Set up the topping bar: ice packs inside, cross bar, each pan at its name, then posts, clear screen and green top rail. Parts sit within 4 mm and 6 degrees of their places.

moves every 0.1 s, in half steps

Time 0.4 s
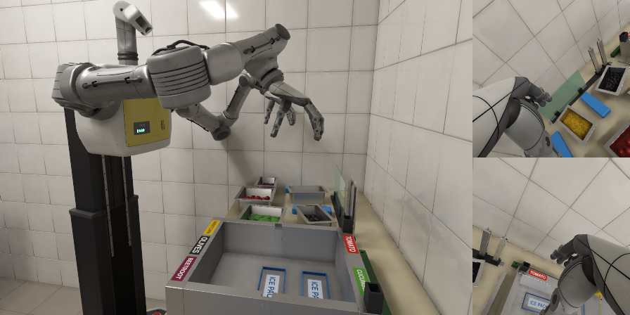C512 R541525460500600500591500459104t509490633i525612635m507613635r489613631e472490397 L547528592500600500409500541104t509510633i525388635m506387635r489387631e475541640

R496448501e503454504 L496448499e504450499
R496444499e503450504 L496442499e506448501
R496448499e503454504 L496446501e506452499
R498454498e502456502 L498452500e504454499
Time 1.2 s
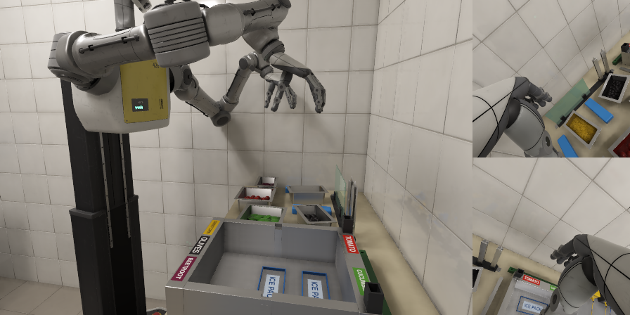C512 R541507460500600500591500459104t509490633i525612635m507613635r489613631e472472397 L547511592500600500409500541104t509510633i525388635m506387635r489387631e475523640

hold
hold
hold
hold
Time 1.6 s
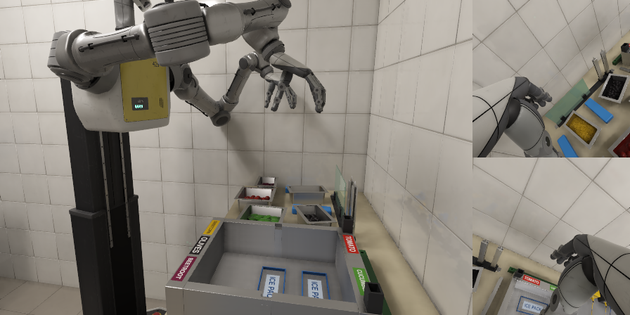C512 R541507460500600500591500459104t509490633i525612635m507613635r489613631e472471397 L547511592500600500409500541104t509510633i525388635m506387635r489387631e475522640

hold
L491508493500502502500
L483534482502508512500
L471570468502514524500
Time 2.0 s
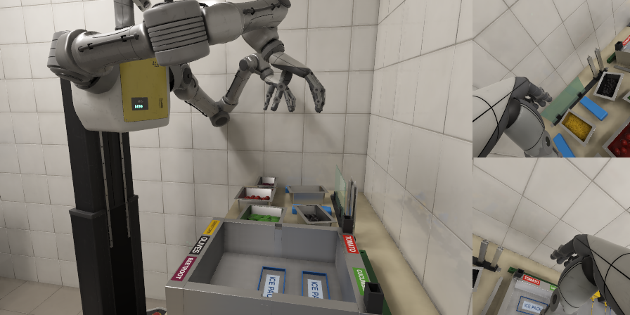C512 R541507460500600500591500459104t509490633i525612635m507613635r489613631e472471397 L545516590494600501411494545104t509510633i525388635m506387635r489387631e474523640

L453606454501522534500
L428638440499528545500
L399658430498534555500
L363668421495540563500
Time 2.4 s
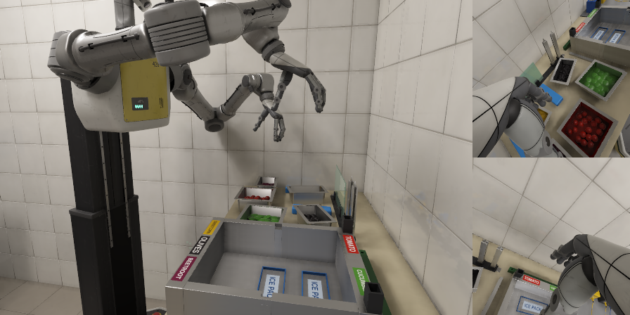C512 R541507460500600500591500459104t509490633i525612635m507613635r489613631e472471397 L528545578461592506429466562104t509510633i525388635m506387635r489387631e469530638

L326668415490544572500
L294656407483540575500e434556477
L266636397473530579500e414556476
L245606388467520580500e399556472
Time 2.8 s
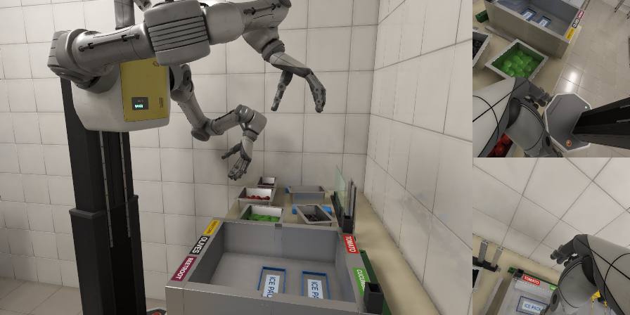C512 R541507460500600500591500459104t509490633i525612635m507613635r489613631e472471397 L483575558421560510472449582104t509510633i525388635m506387635r489387631e455541634

L234568382463510578500e388552470
L240530367463492576500e372542466
L286498354468464569500e362528466
L343478351479442560500e362514466
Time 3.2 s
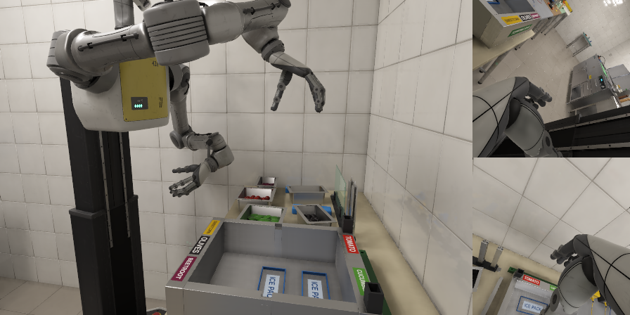C512 R541507460500600500591500459104t509490633i525612635m507613635r489613631e472471397 L434578530401513490486461591104t509510633i525388635m506387635r489387631e430550627

L393468366488438552500e374504468
L427464388492444544500e390496470
L450464410493452537500e411492473
L468468434496462529500e430490478
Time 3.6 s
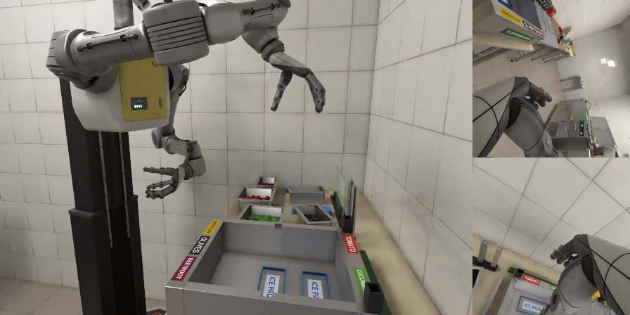C512 R541507460500600500591500459104t509490633i525612635m507613635r489613631e473471397 L420570506412482457467459585104t509510633i525388635m506387635r489387631e408550621

L481478456497474521500e453492485
L493488477499486510500
hold
L500500500
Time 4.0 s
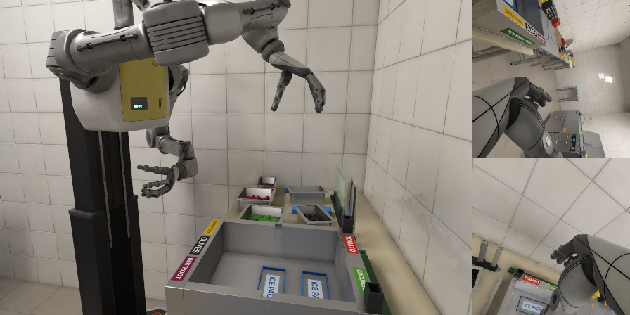C512 R541507460500600500591500459104t509490633i525612635m507613635r489613631e473471397 L419568502417476450463457582104t509510633i525388635m506387635r489387631e401549619

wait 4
L496498501
hold
hold
hold
R496498501
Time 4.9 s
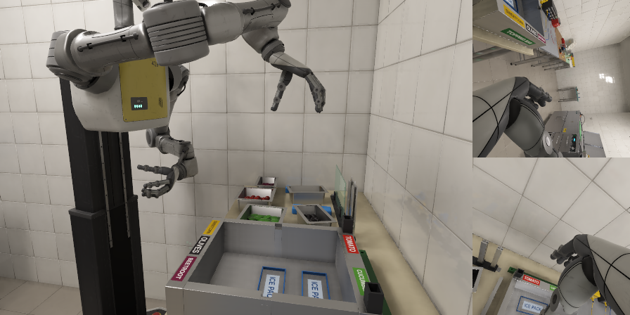C512 R541507460500600500591500459104t509490633i525612635m507613635r489613631e473471397 L419568502417476449462457582104t509510633i525388635m506387635r489387631e401549619

R495502505506500499500
R490506516514498502500
R486512526525498504500e494520489
R480516539537500505500e489522483
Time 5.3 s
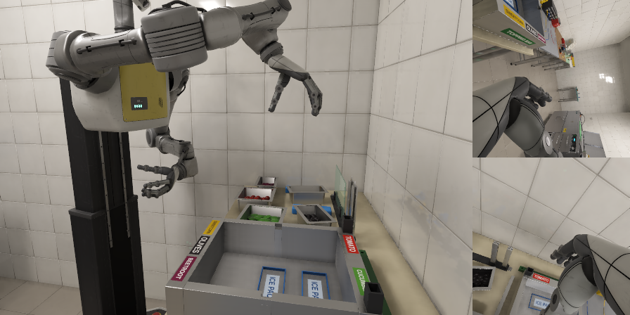C512 R540509464498600509591505460104t509490633i525612635m507613635r489613631e472474396 L419568502417476449462457582104t509510633i525388635m506387635r489387631e401549619

R475516552550500507500e485532482 Le502502498
R467510565560502511500e483546480
R460498575573506515500e476554475 L496498499
R453488578586510522500e470564472
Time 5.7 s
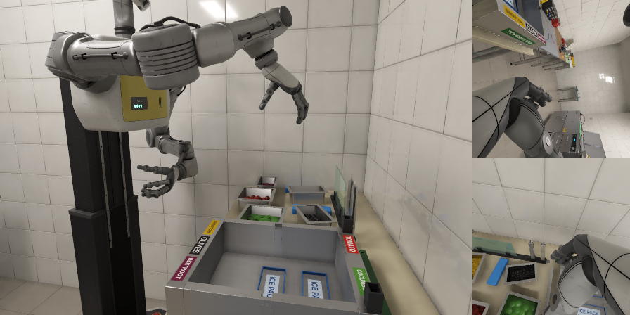C512 R532510481491583554589532466104t509490633i525612635m507613635r489613631e469482392 L419568502417476449462457582104t509510633i525388635m506387635r489387631e401549619

R449466578597516528500e463568469
R450444574605522537500e462572473
R454424561612528548500e456578474
R463406540620532559500e450584477
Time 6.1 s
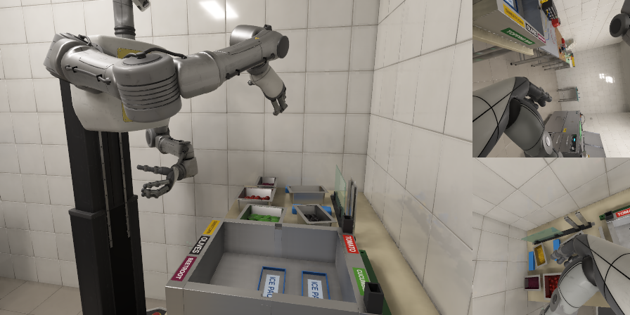C512 R523495497489521597569572492104t509490633i525612635m507613635r489613631e461495387 L419568502417477449462457582104t509510633i525388635m506387635r489387631e401549619

R481396509624536573500e444588480
R502394473628536584500e443588486
R525398436631536594500e440588489
R548414400630536598500e441584495
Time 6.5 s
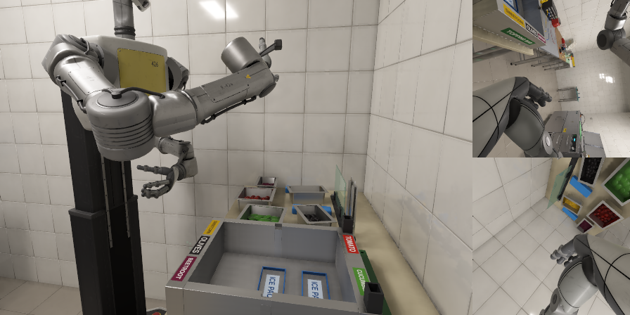C512 R527471489528442576524581553104t509490633i525612635m507613635r489613631e450511383 L419568502417477449462457582104t509510633i525388635m506387635r489387631e401549619

R560436376628534598500e443576500
R566462361625532597500e448570504
R564490359621528595500
R558516370612524591500e467552511
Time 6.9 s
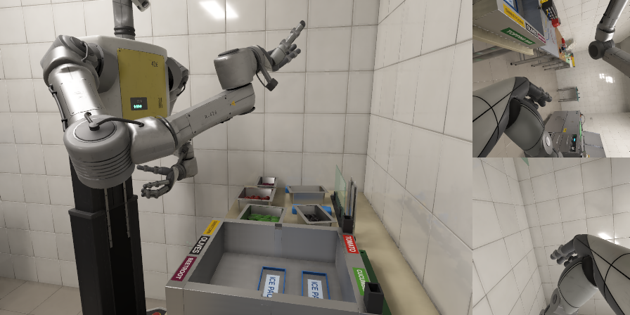C512 R543464458582444509503520598104t509490633i525612635m507613635r489613631e440522382 L419568502417477449462457582104t509510633i525388635m506387635r489387631e401549619

R546542386604522590500e473542512
R534574404594520591500e475536512
R518604414582520591500e473534510
R500634417573524594500e466532505
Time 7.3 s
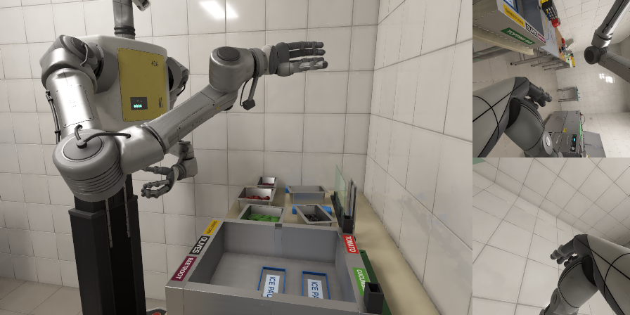C512 R550484437597510479523465591104t509490633i525612635m507613635r489613631e434529383 L419568502417477449462457582104t509510633i525388635m506387635r489387631e401549619

R477662412565526598500e455528497
R453676402555530597500e444524490
R428682393544534595500e435520483
R405674393537536589500e431514482
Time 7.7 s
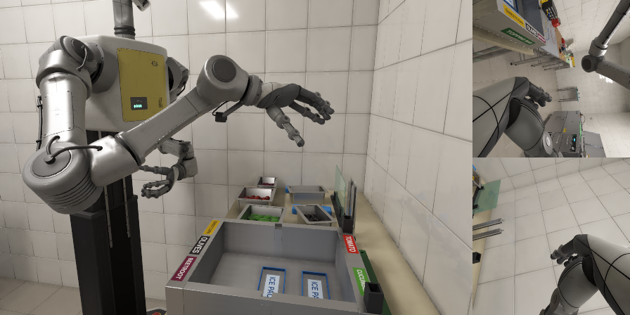C512 R541518419569568477561462570104t509490633i525612635m507613635r489613631e423535382 L419568502417477449462457582104t509510633i525388635m506387635r489387631e401549619

R390660397531536584500e428510480
R381636404526534577500e431504482
R377614417520530570500e437500483
R381592431517526562500e443496486
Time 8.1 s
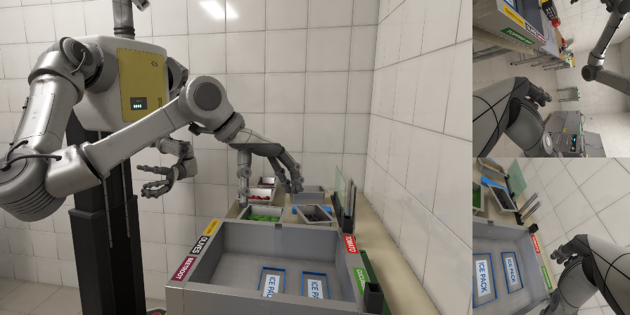C512 R516549400518597483588492547104t509490633i525612635m506613635r489613631e408536378 L419568502417477449462457582104t509510633i525388635m506387635r489387631e401549619

R393570445514522553500e452496489
R409550459510518543500e462494489
R429534470507514533500e473494492
R451520481503508522500e483496494
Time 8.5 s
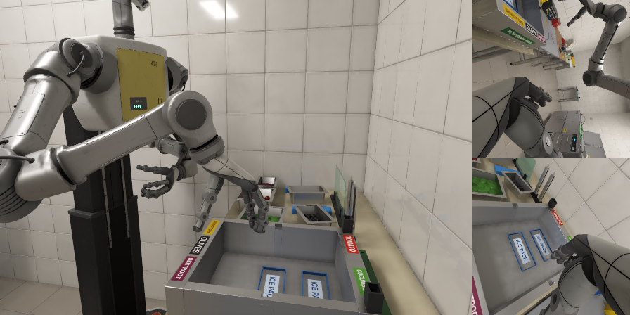C512 R494562390484598492592518535104t509490633i525612635m506613635r489613631e398536376 L418568502417477449462457582104t509510633i525388635m506387635r489387631e401549619

R474508490502504512500
R490502498
hold
hold
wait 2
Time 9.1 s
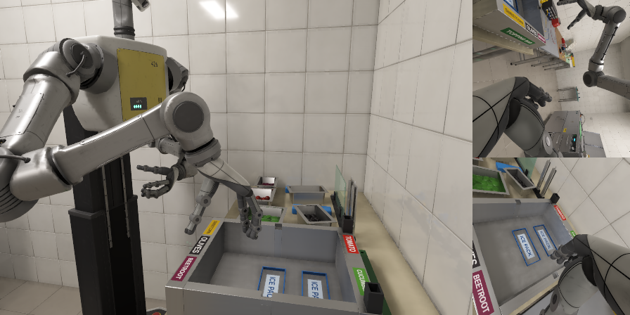C512 R491563389480598493592521534104t509490633i525612635m506613635r489613631e397536376 L419568502417477449462457582104t509510633i525388635m506387635r489387631e401549619

hold
R499496504
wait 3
B500500501
B500502507
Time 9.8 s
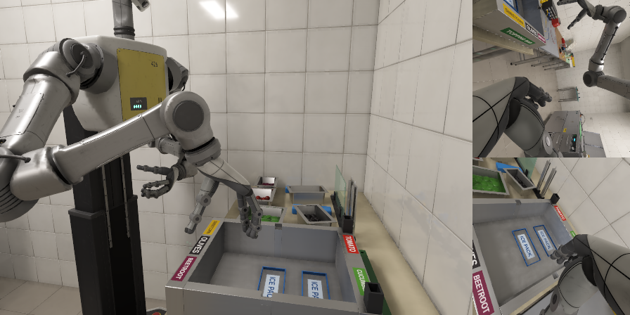C512 R492562389480598493592521534104t509490633i525612635m506613635r489613631e397535376 L419568502417477449462457582104t509510633i525388635m506387635r489387631e401549619

B501504516
B501506527
B501509536
B501512546
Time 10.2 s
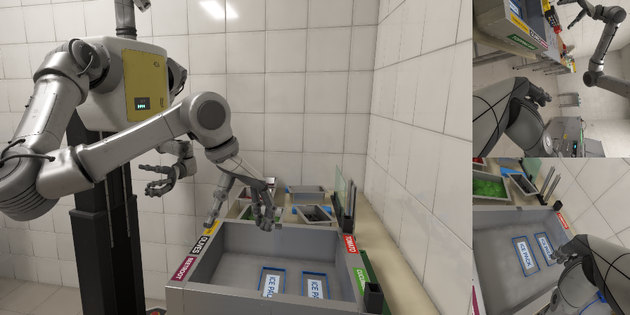C512 R501562398481598492589521541104t509490633i525612635m506613635r489613631e408536378 L421568505421477444457457579104t509510633i525388635m506387635r489387631e395549621

B502514555
B502515564
B501517570
B501518576
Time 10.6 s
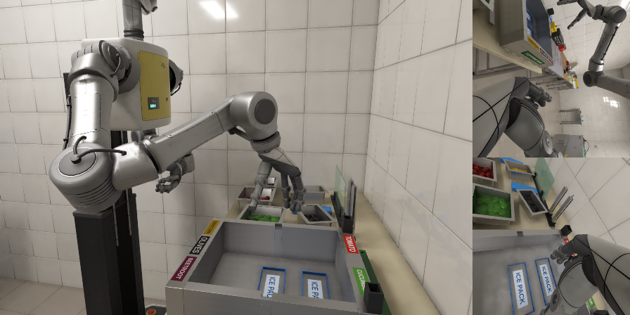C512 R523562424483598489581521556104t509490633i525612635m506613635r489613631e435535388 L425568515432477431444457570104t509510633i525388635m506387635r489387631e380549624

B502519580
B502520583
B502521585
B502521585
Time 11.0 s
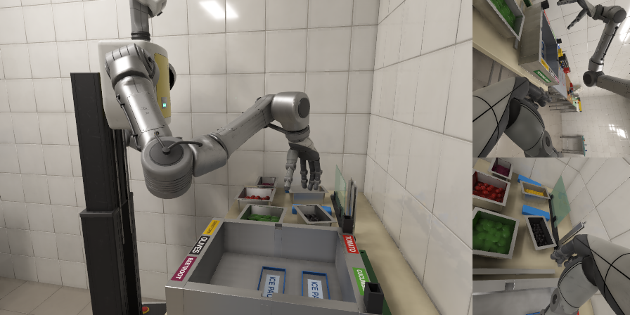C512 R545562463486598485565521573104t509490633i525612635m506613635r489613631e467535407 L428568529450477417429457555104t509510633i525388635m506387635r489387631e358549624

B502520584
B501520581
B501519577
B502518572
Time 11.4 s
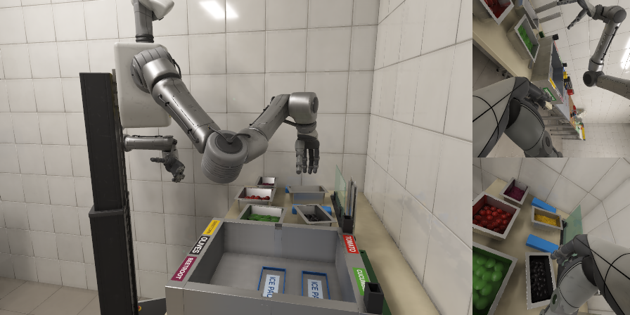C512 R557562506490598482547521586104t509490633i525612635m506613635r489613631e494535434 L428568543471477407418457537104t509510633i525388635m506387635r489387631e338549620

B502516566
B501514559
B501512551
B501510542
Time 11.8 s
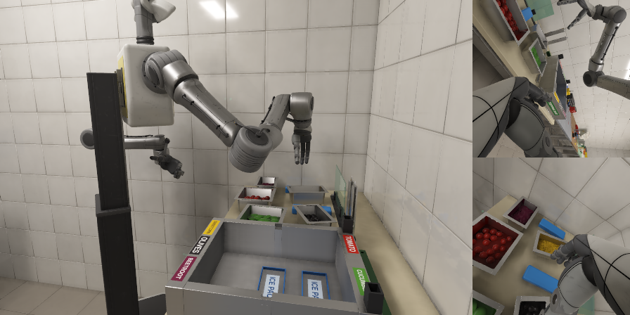C512 R559562539493598480531521593104t509490633i525612635m506613635r489613631e510535457 L426568553487476404413457522104t509510633i525388635m506387635r489387631e323549613

B501508531
B501505521
B501502511
hold
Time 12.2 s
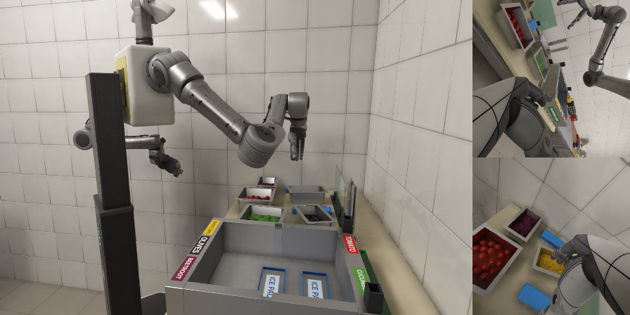C512 R558562552495598480525521595104t509490633i525612635m506613635r489613631e515535467 L424568557494476403411457516104t509510633i525388635m506387635r489387631e318549610

hold
hold
hold
hold
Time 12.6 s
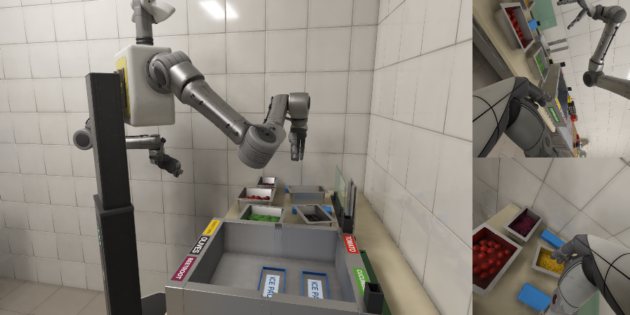C512 R558562552494598480525521595104t509490633i525612635m506613635r489613631e515535467 L424568557494477403411457516104t509510633i525388635m506387635r489387631e318549610

R496498501
hold
hold
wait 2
Rr500496501
